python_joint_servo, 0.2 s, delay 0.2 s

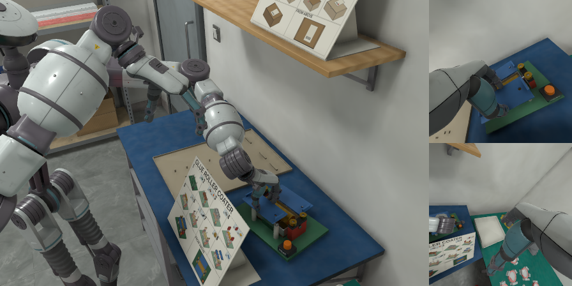R joints 105 38 -60 109 70 -106 61, 637 -106 646, 0 0 -100, 100 0 0, 119, tips 21 -14 152, 30 130 154, 6 130 155. L joints 88 33 -99 85 49 -90 117, 779 210 144, -1 -1 -100, -51 -86 1, 51, tips 21 -22 153, 30 -92 154, 6 -96 155. Torso joints 561. Base. Camera 1058 -808 1118, -34 76 -56, 92 38 -6
right.servo_j([1.832, 0.671, -1.040, 1.895, 1.228, -1.855, 1.067])
right.gripper.move(0.119)
right.move_thumb(0.021, -0.014, 0.152)
right.move_index(0.030, 0.130, 0.154)
right.move_middle(0.006, 0.130, 0.155)
left.servo_j([1.538, 0.575, -1.733, 1.477, 0.861, -1.579, 2.044])
left.gripper.move(0.051)
left.move_thumb(0.021, -0.022, 0.153)
left.move_index(0.030, -0.092, 0.154)
left.move_middle(0.006, -0.096, 0.155)
torso.move(0.561)
base.move(0.000, 0.000, 0.000)

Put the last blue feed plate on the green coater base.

right.servo_j([1.832, 0.671, -1.039, 1.895, 1.228, -1.854, 1.067])
left.servo_j([1.520, 0.556, -1.734, 1.453, 0.846, -1.568, 2.051])
left.gripper.move(0.037)
left.move_thumb(0.023, -0.043, 0.149)
left.move_index(0.030, -0.080, 0.152)
left.move_middle(0.006, -0.089, 0.153)
